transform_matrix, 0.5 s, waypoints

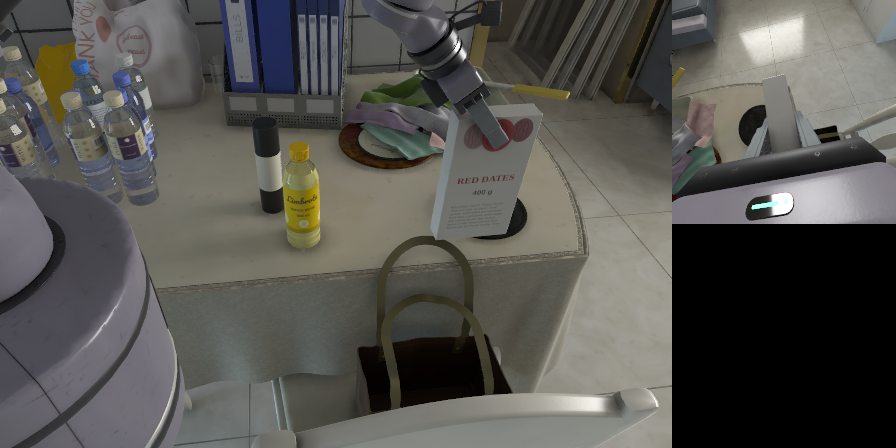R 654 -253 1041, 44 -43 -79, -69 -72 1, 36. Camera -29 -483 1450, 59 46 -66, 61 -79 0
matrix: 0.572 -0.691 0.442 0.654 -0.541 -0.723 -0.429 -0.253 0.616 0.006 -0.788 1.041; gripper: 0.036

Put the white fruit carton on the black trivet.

matrix: 0.627 -0.594 0.504 0.770 -0.460 -0.804 -0.376 -0.221 0.629 0.003 -0.778 1.032; gripper: 0.000
